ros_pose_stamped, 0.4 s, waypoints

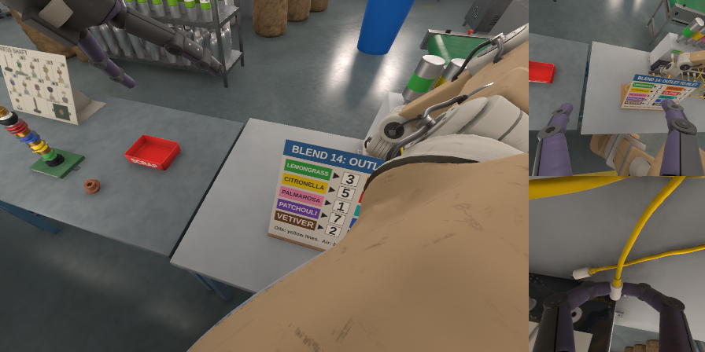R 152 -653 25, 6 -35 -93, 86 49 -13, 10, tips 0 -15 130, 0 12 130. L 365 -166 501, 11 -57 -82, -83 -51 25, 126, tips 0 75 146, 0 -74 147. Base. Head -45 52. Camera 68 -57 648, 43 -43 -79, -71 -71 0
right_pose: {position: {x: 0.1515, y: -0.6528, z: 0.0247}, orientation: {x: 0.484, y: 0.856, z: -0.141, w: 0.117}}
right_gripper: {position: 0.0100}
right_thumb: {thumb_x: 0.0000, thumb_y: -0.0145, thumb_z: 0.1296}
right_index: {index_x: 0.0000, index_y: 0.0121, index_z: 0.1298}
left_pose: {position: {x: 0.3652, y: -0.1658, z: 0.5015}, orientation: {x: 0.848, y: -0.434, z: 0.185, w: 0.241}}
left_gripper: {position: 0.1261}
left_thumb: {thumb_x: 0.0000, thumb_y: 0.0745, thumb_z: 0.1460}
left_index: {index_x: 0.0000, index_y: -0.0741, index_z: 0.1465}
base: {forward: 0.0000, left: 0.0000, turn_left: 0.000}
head: {pan: -0.785, tilt: 0.909}

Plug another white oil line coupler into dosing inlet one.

right_pose: {position: {x: 0.1119, y: -0.6669, z: 0.0487}, orientation: {x: 0.451, y: 0.852, z: -0.264, w: 0.036}}
right_gripper: {position: 0.0000}
right_thumb: {thumb_x: 0.0000, thumb_y: 0.0019, thumb_z: 0.1184}
right_index: {index_x: 0.0000, index_y: -0.0129, index_z: 0.1117}
left_pose: {position: {x: 0.3656, y: -0.1660, z: 0.5012}, orientation: {x: 0.849, y: -0.433, z: 0.185, w: 0.242}}
base: {forward: 0.0000, left: 0.0003, turn_left: 0.000}
